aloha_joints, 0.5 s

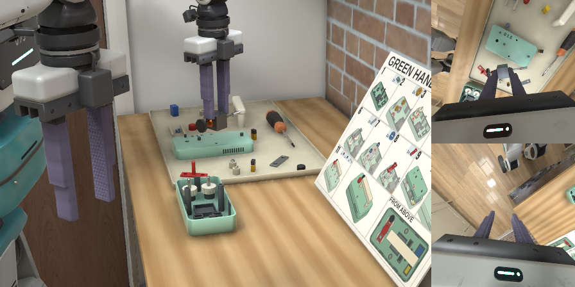R joints 148 74 -123 124 -65 101 -101, 323 -330 237, 0 0 -100, 52 85 0, 49. L joints 114 65 -113 107 99 -86 -2, 431 342 122, 0 1 -100, 67 75 0, 31. Torso joints 383. Base. Camera 529 -1031 574, -7 93 -36, 100 6 -3
[1.991, 1.140, -1.981, 1.869, 1.722, -1.502, -0.041, 0.25, 2.586, 1.289, -2.150, 2.159, -1.135, 1.771, -1.758, 0.38, 0.383, 0.000, 0.000, 0.000]

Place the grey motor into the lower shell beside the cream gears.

[1.975, 0.812, -1.959, 1.936, 1.799, -1.395, 0.852, 0.00, 2.586, 1.292, -2.150, 2.161, -1.135, 1.771, -1.758, 0.38, 0.383, 0.000, 0.000, 0.000]
